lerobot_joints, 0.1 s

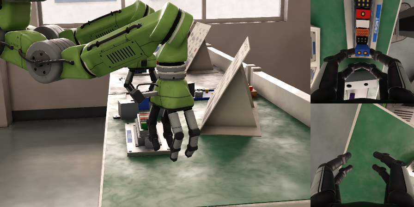R joints 49 -37 96 52 122 146 -24, 316 -471 109, 0 1 -100, -11 99 1, 52, tips 18 -34 147, 18 34 146, -18 34 147, -18 -33 146. L joints -33 -21 93 39 56 -142 71, 426 -24 115, 0 0 -100, -95 30 0, 28, tips 19 22 146, 18 -22 146, -18 -6 141, -18 6 141. Torso joints 686. Base. Camera -33 -1210 412, 38 89 -24, 92 -40 -3
{"right_j1.pos": 49.3, "right_j2.pos": -36.5, "right_j3.pos": 96.3, "right_j4.pos": 51.7, "right_j5.pos": 121.8, "right_j6.pos": 145.7, "right_j7.pos": -24.1, "right_grip.pos": 41, "right_thumb_x.pos": 18.4, "right_thumb_y.pos": -33.7, "right_thumb_z.pos": 146.8, "right_index_x.pos": 18.4, "right_index_y.pos": 34.2, "right_index_z.pos": 146.4, "right_middle_x.pos": -18.4, "right_middle_y.pos": 34.1, "right_middle_z.pos": 147.0, "right_ring_x.pos": -18.4, "right_ring_y.pos": -33.4, "right_ring_z.pos": 146.2, "left_j1.pos": -32.7, "left_j2.pos": -21.1, "left_j3.pos": 92.6, "left_j4.pos": 38.7, "left_j5.pos": 55.7, "left_j6.pos": -142.4, "left_j7.pos": 71.0, "left_grip.pos": 22, "left_thumb_x.pos": 18.6, "left_thumb_y.pos": 21.6, "left_thumb_z.pos": 146.4, "left_index_x.pos": 18.4, "left_index_y.pos": -22.4, "left_index_z.pos": 146.3, "left_middle_x.pos": -18.4, "left_middle_y.pos": -6.0, "left_middle_z.pos": 141.1, "left_ring_x.pos": -18.4, "left_ring_y.pos": 6.0, "left_ring_z.pos": 141.1, "t1.pos": 685.5, "forward.pos": 0.0, "left.pos": 0.0, "turn_left.pos": 0.0}

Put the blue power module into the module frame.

{"right_j1.pos": 49.3, "right_j2.pos": -36.6, "right_j3.pos": 96.3, "right_j4.pos": 51.7, "right_j5.pos": 121.8, "right_j6.pos": 145.7, "right_j7.pos": -24.1, "right_grip.pos": 41, "right_thumb_x.pos": 18.4, "right_thumb_y.pos": -33.7, "right_thumb_z.pos": 146.8, "right_index_x.pos": 18.4, "right_index_y.pos": 33.7, "right_index_z.pos": 147.1, "right_middle_x.pos": -18.4, "right_middle_y.pos": 34.0, "right_middle_z.pos": 147.0, "right_ring_x.pos": -18.4, "right_ring_y.pos": -33.8, "right_ring_z.pos": 146.3, "left_j1.pos": -32.6, "left_j2.pos": -20.5, "left_j3.pos": 91.5, "left_j4.pos": 38.7, "left_j5.pos": 55.0, "left_j6.pos": -141.8, "left_j7.pos": 70.5, "left_grip.pos": 11, "left_thumb_x.pos": 18.6, "left_thumb_y.pos": 3.7, "left_thumb_z.pos": 140.0, "left_index_x.pos": 18.4, "left_index_y.pos": 3.6, "left_index_z.pos": 135.8, "left_middle_x.pos": -18.4, "left_middle_y.pos": 0.5, "left_middle_z.pos": 137.6, "left_ring_x.pos": -18.4, "left_ring_y.pos": -0.5, "left_ring_z.pos": 137.6, "t1.pos": 685.5, "forward.pos": -0.1, "left.pos": 0.0, "turn_left.pos": 0.0}
